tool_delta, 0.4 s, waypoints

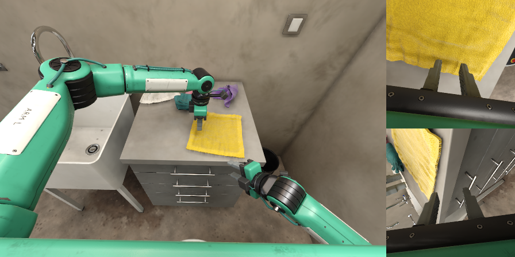R 148 563 292, -45 60 66, 28 80 -53, 41. L 27 525 485, -1 100 -8, -3 -8 -100, 30. Base. Camera 1457, 0 75 66, 100 0 0

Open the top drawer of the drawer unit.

R469537530529499493500 L499501499 B500500500
